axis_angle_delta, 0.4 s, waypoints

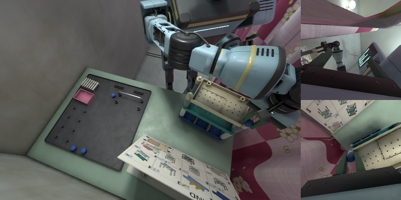R 598 -28 256, 8 -13 -99, -87 -50 -1, 23. L 252 223 223, 55 -24 80, -81 9 58, 110. Base. Camera 682 -383 741, -45 6 -89, 20 98 -3

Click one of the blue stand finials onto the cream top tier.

right position: 0.0 -0.1 -0.2; rotation: -0.77 0.63 0.08 0.5; gripper: 4.2
left position: 0.1 0.0 0.1
base: 0.0 0.0 0.0
